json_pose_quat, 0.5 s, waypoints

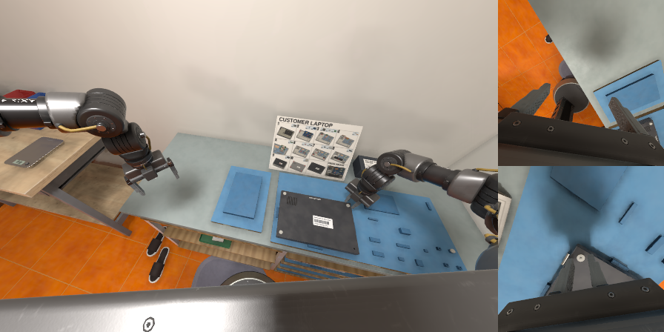R 441 -489 893, 0 0 -100, -87 -49 0, 26. L 455 297 1099, 0 0 -100, 54 -84 0, 110. Base. Camera 116 -4 1594, 63 -3 -78, -5 -100 0
{"right": {"position": [0.441, -0.489, 0.893], "rotation": [0.001, 0.864, -0.504, 0.000], "gripper": 0.026}, "left": {"position": [0.455, 0.297, 1.099], "rotation": [0.002, 0.960, 0.279, 0.000], "gripper": 0.110}, "base": [0.000, 0.000, 0.000]}

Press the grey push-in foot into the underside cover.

{"right": {"position": [0.441, -0.490, 0.878], "rotation": [0.000, 0.864, -0.503, 0.002], "gripper": 0.022}, "left": {"position": [0.455, 0.296, 1.099]}}
